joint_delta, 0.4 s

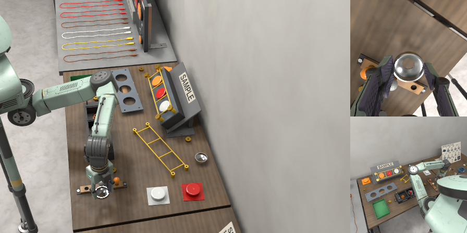R joints 21 109 83 103 -110 -92 -45, 350 -466 82, 0 0 -100, -99 -17 0, 52. Torso joints 615. Base. Camera -13 -1382 1423, 43 58 -70, 83 -55 6

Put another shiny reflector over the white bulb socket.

R378523410572443453360495
